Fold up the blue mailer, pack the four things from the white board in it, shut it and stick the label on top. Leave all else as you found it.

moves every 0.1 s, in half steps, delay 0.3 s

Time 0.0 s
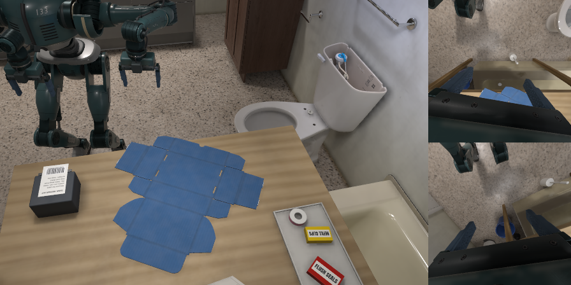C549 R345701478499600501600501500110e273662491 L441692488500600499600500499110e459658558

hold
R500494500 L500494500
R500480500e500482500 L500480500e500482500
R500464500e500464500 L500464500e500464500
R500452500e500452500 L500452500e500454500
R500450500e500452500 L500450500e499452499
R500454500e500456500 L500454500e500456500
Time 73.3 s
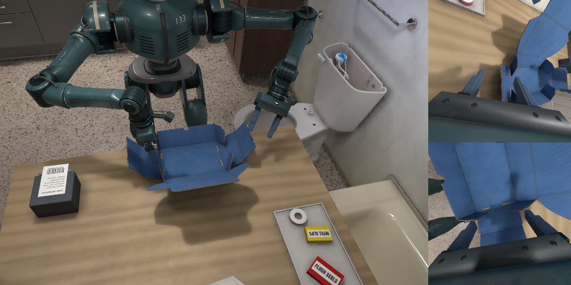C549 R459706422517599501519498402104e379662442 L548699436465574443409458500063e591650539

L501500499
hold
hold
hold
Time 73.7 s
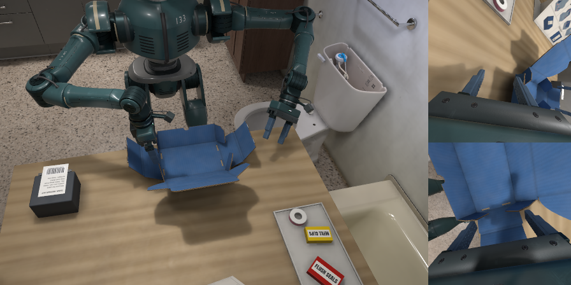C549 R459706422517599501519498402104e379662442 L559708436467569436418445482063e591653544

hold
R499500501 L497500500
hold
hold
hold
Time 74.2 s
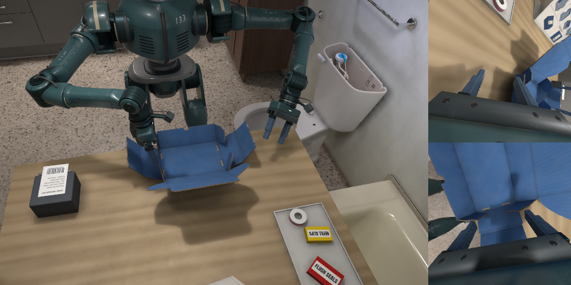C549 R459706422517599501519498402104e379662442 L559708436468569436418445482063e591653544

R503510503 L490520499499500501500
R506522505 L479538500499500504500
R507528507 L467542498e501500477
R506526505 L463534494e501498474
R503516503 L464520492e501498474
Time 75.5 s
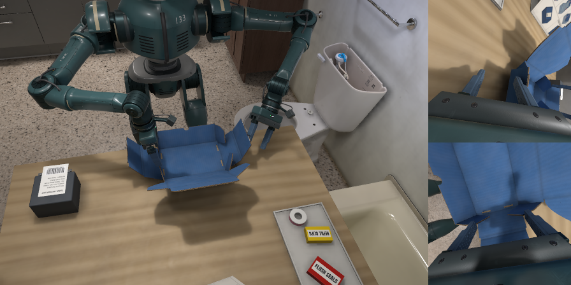C549 R460710423518598502519499402104e379665442 L543711434466568435420443482063e590652535

L448490486502500491500e490484451
L450498487503500487500
L453502490505500483500
L471504493503500487500
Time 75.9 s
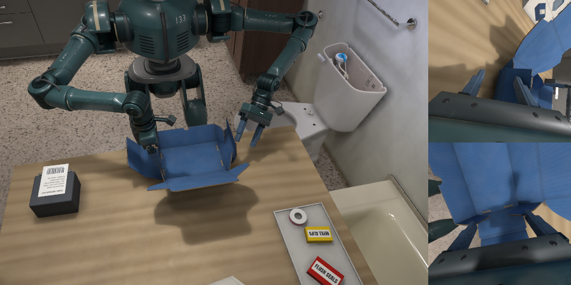C549 R460710423518598502519499402104e379665442 L532706431467568435419444482063e589650529

L489502498
hold
hold
hold
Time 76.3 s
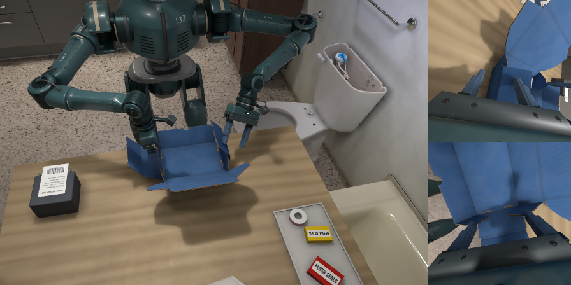C549 R460710423518598502519499402104e379665442 L523706429474573437414453481063e587648518

R500512503497500500460
R502514504497500500460
R502516504497500500460
R502516504497500500460
R502516504497498500460
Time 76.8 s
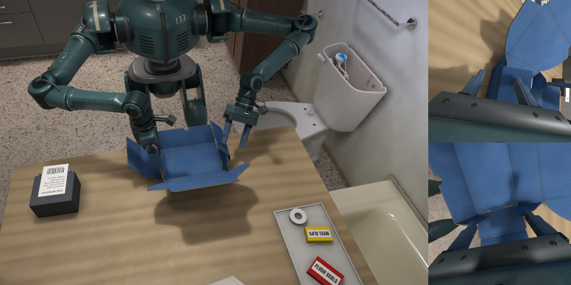C549 R460710423518598502519498402103e379665442 L523706429474573437414453481063e587648518

R502514504497498500460
R503514505497498500460
R503512505497498500460
R504512504499498501466
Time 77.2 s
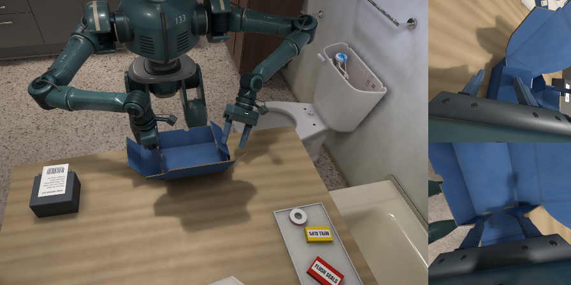C549 R461712424518598500519496402067e379665442 L523706429474573437414453481063e587648518

R503512503
R503512503500498500500
R503512503
R500512503
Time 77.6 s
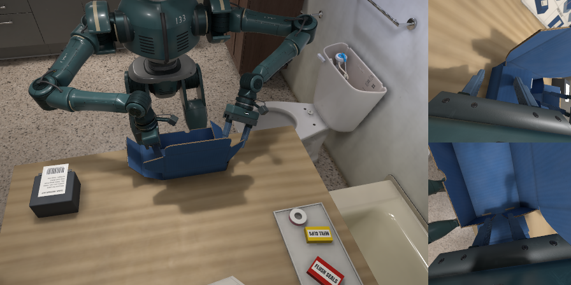C549 R462714424518598499520495402031e379666442 L523706429474573437414453481063e587648518

R500516503504498501500
R497518503507498504500
R497520503510500504500
R497520503
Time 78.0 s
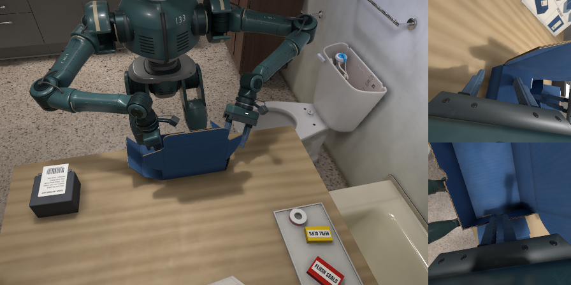C549 R462715425518598498521494402014e380667443 L523706429474573437414453481063e587648518

hold
hold
L481504497505502486500
L463506494509502468500
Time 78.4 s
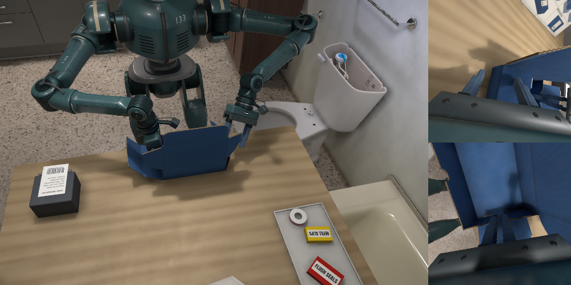C549 R463716425518598503521499402012e381667442 L523706429474573437414453481063e587648518

L458510493512502462500e458472415
L466514496515502462500e453470418
L473516497518502465500e446470422
L476524500518502468500
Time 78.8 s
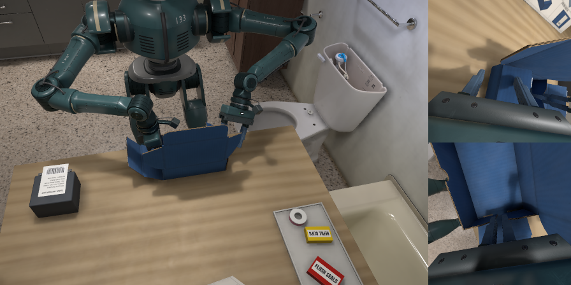C549 R463716425518598503521499402012e381667442 L519707429482577439409463480063e584646511

L487538502520502475500
L500548506519502482500
L511548499504500490500
L518542492490500494500
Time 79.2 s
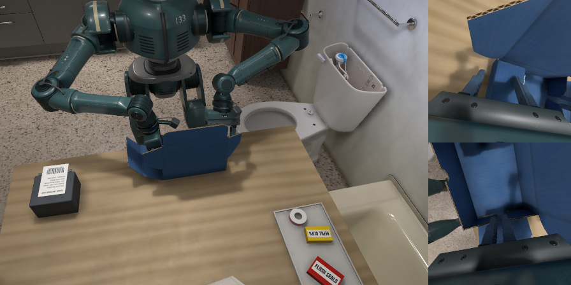C549 R463716425518598503521499402012e381668442 L513710429502586449403490479063e573640495

L514526494489500498500
L507510495494500498500
hold
hold
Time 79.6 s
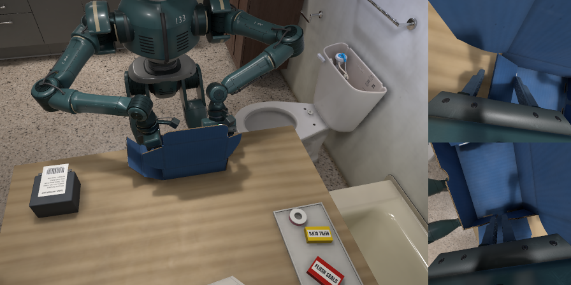C549 R463716425518598503521499402012e381668442 L514719429510587452402500479064e570644490

L503506500500500500460
L503512500500500500460e499500499
L504516498500500500460
L504514498500500500460
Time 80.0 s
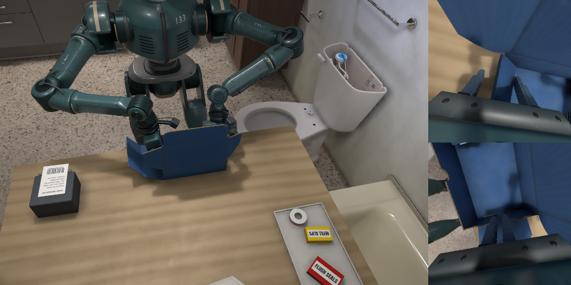C549 R463716425518598503521499402012e381668442 L515721428511586449402500479064e570645490

L508512500501498499460
L508508500501498499467
hold
hold
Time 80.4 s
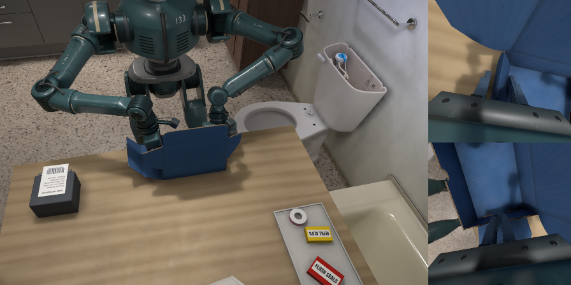C549 R462716425518598503521499402012e381668442 L514723428510585449402499480033e570646490

hold
hold
L497504497
L496508496
